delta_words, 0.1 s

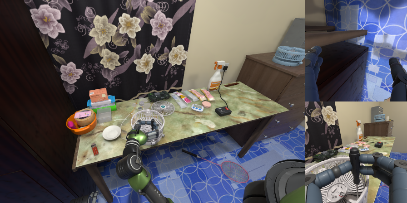R 7 476 450, 65 1 76, 76 0 -65, 10, tips 0 -14 128, 12 13 129, -12 12 129. L -317 916 215, -14 86 48, 23 50 -83, 126, tips 0 75 145, 12 -74 147, -12 -74 147. Camera 1355, 0 60 80, 100 0 0

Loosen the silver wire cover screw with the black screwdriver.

R down 3 away 2 ccw 17 close 10t500512493i500487493m500489494 L right 0 tipaway 0
